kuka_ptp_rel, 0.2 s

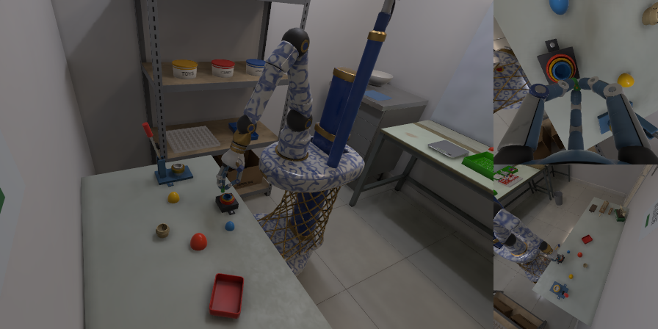R joints -13 16 0 137 15 7 41, 447 95 867, 34 11 -93, 70 -69 18, 9, tips 0 -11 146, 12 7 146, -11 7 146. Torso joints 498. Base. Camera 808 829 1527, -43 -71 -56, -88 46 11

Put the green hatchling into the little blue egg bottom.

PTP_REL {A1 -3.64, A2 1.05, A3 -1.27, A4 0.84, A5 0.19, A6 -1.98, A7 2.18}
GRIP(0.0)
